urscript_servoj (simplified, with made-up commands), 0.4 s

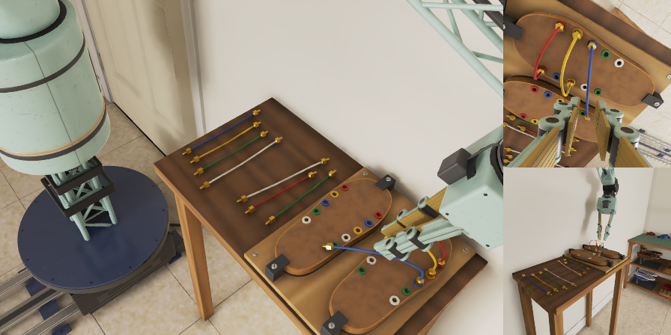R joints 75 64 56 -2 85 -4, 251 -864 133, -15 39 -91, -94 -35 0, 23. Torso joints 156. Base. Camera -177 -1022 760, 42 50 -75, 76 -65 0
servoj([1.3056, 1.1090, 0.9797, -0.0391, 1.4815, -0.0767])
rq_move(221)
set_torso([0.156])
set_base([0.000, 0.000, 0.0000])

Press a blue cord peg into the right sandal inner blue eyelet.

servoj([1.2939, 1.0917, 1.1223, -0.0882, 1.4189, -0.1433])
set_base([0.000, 0.000, -0.0003])
